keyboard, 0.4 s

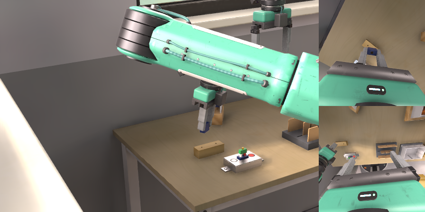R 317 321 1309, 0 100 0, 85 0 53, 110. L 107 501 1199, -15 98 10, 57 0 82, 28. Camera 597, -2 34 94, 100 5 0

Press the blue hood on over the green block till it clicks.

L> d57 r7 s47 e16 x10
